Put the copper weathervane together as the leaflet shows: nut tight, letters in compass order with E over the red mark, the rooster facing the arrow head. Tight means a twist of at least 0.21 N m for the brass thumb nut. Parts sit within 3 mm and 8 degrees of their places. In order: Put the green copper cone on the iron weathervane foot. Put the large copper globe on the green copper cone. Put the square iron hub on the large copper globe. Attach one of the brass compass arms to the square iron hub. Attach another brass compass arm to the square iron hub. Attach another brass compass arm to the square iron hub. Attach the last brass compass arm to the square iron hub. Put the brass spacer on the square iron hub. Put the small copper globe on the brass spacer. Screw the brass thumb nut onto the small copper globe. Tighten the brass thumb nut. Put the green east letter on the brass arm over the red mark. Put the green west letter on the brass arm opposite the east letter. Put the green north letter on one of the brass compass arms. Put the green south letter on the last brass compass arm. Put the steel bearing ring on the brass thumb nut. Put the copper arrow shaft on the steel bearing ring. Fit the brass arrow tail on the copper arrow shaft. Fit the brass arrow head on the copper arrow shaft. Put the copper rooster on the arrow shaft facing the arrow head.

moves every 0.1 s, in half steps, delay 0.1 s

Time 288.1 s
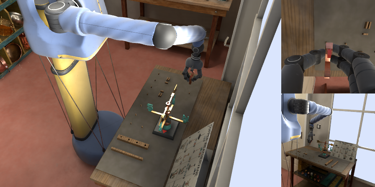C546 R577805585496600502408496539006t500485675i515513677m485513677e519670511

R464412448500500500500
R458422439
R452430432e452448432
R450440426499500502500
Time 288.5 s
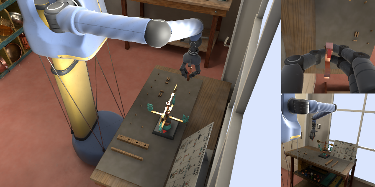C546 R570787573497600502408497539006t500485675i515513677m485513677e511657496

R445448422
R444456419499500502500
R444460417
R442462415499500502500e432472430
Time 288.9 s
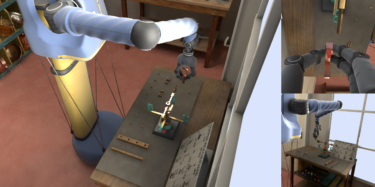C546 R559777555498600501408497539006t500485675i515513677m485513677e499647480

R441462417e428470432
R443462418e426474436
R443462418497500500500
R443460418
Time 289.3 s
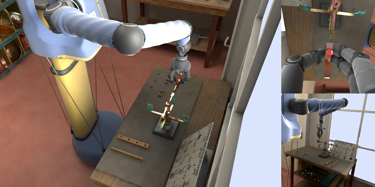C546 R547769536498600501408498539006t500485675i515513677m485513677e483641464

R444464419
R450476426500500500500
R456492440e437502458
R474514467e471508479
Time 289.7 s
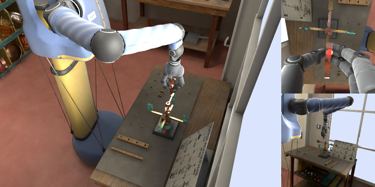C546 R536763518499600501408499539006t500485675i515513677m485513677e465638450

R493528493
R500524503
hold
hold
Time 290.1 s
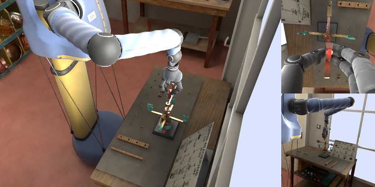C546 R535768515498600501408498539006t500485675i515513677m485513677e462640448

hold
hold
hold
R501496506
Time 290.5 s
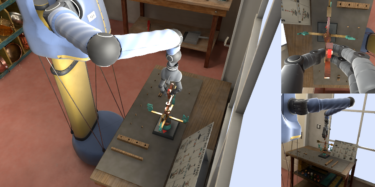C546 R534768515499600501408498539006t500485675i515513677m485513677e462640448

hold
hold
hold
hold
R493500495
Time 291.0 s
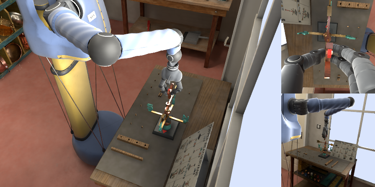C546 R535768516498600501408498539006t500485675i515513677m485513677e462640448

R490504486
R489506480500498497500
R490506483
R492506490
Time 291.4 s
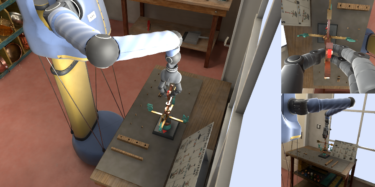C546 R533769513499600500408499538006t500485675i515513677m485513677e460641446

R497506498
R500506503
R499504504
R499504504
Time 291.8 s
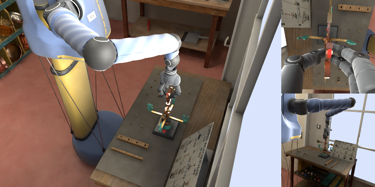C546 R533771511500600500407499538006t500485675i515513677m485513677e459643445

R498506503
hold
hold
hold
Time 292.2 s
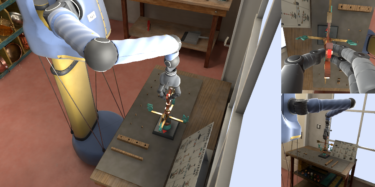C546 R533773511499600500408499538006t500485675i515513677m485513677e459644445

R499498504
R499502504
R498506503
R499508502
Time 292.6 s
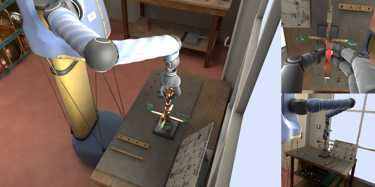C546 R533774511500600500408499538006t500485675i515513677m485513677e459644445

R499508502
hold
hold
Rt500511496i500491497m500491497
Rt500501500i500499500m500499500
